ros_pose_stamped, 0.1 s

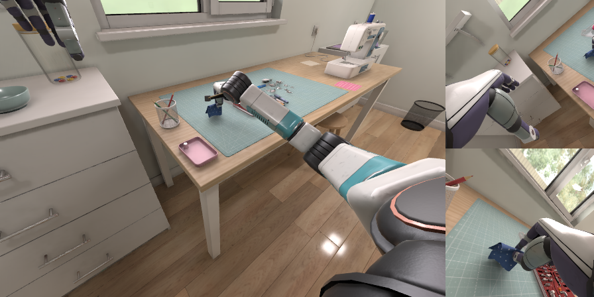R 698 -443 852, 40 -13 -91, 84 -35 42, 0, tips 15 40 122, 17 54 121, 7 33 70, -8 29 64, -17 31 56. L 524 -51 1134, 0 0 -100, -100 0 0, 93, tips 15 10 122, 21 -103 119, 4 -105 123, -13 -106 119, -28 -102 98. Camera 150 -51 1179, 60 -46 -65, -61 -79 0
right_pose: {position: {x: 0.6981, y: -0.4435, z: 0.8519}, orientation: {x: 0.811, y: 0.544, z: 0.131, w: 0.170}}
right_gripper: {position: 0.0000}
right_thumb: {thumb_x: 0.0146, thumb_y: 0.0402, thumb_z: 0.1215}
right_index: {index_x: 0.0169, index_y: 0.0543, index_z: 0.1206}
right_middle: {middle_x: 0.0067, middle_y: 0.0326, middle_z: 0.0697}
right_ring: {ring_x: -0.0075, ring_y: 0.0292, ring_z: 0.0636}
right_little: {little_x: -0.0172, little_y: 0.0312, little_z: 0.0564}
left_pose: {position: {x: 0.5238, y: -0.0509, z: 1.1335}, orientation: {x: 0.707, y: -0.707, z: -0.001, w: 0.001}}
left_gripper: {position: 0.0931}
left_thumb: {thumb_x: 0.0150, thumb_y: 0.0097, thumb_z: 0.1220}
left_index: {index_x: 0.0212, index_y: -0.1034, index_z: 0.1190}
left_middle: {middle_x: 0.0040, middle_y: -0.1050, middle_z: 0.1229}
left_ring: {ring_x: -0.0125, ring_y: -0.1056, ring_z: 0.1194}
left_little: {little_x: -0.0284, little_y: -0.1015, little_z: 0.0984}

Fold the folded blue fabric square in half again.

right_pose: {position: {x: 0.7155, y: -0.4418, z: 0.8516}, orientation: {x: 0.775, y: 0.582, z: 0.153, w: 0.190}}
right_thumb: {thumb_x: 0.0163, thumb_y: 0.0529, thumb_z: 0.1165}
right_index: {index_x: 0.0185, index_y: 0.0431, index_z: 0.1166}
right_middle: {middle_x: 0.0067, middle_y: 0.0326, middle_z: 0.0695}
right_ring: {ring_x: -0.0077, ring_y: 0.0294, ring_z: 0.0623}
right_little: {little_x: -0.0159, little_y: 0.0312, little_z: 0.0573}
left_pose: {position: {x: 0.5229, y: -0.0509, z: 1.1340}, orientation: {x: 0.707, y: -0.707, z: 0.000, w: 0.000}}
